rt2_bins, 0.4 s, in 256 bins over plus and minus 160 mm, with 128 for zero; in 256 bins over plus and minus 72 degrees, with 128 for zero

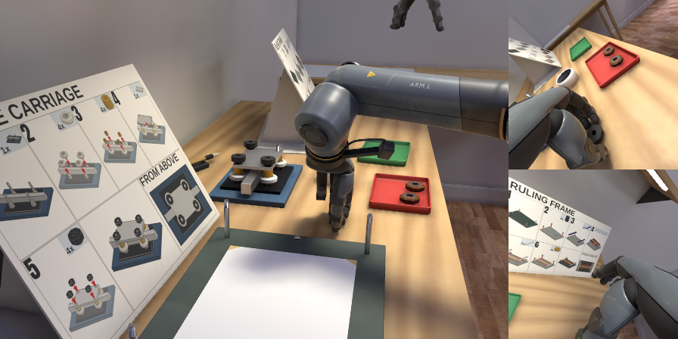R 529 -144 293, 0 0 -100, 100 0 0, 96, tips 17 -13 122, 29 106 123, 6 107 125, -18 107 121. L 352 444 19, -1 1 -100, -47 88 1, 35, tips 17 -21 123, 26 -72 124, 6 -72 125, -13 -40 66. Camera -95 1139 395, 64 -69 -34, -74 -68 0

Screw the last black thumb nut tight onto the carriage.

0 128 128 128 128 128 128 0 128 128 128 128 128 128 128 128 128 128 128 128 128 128 128 128 128 128 191 128 123 128 128 133 128 128 134 128 128 128 128
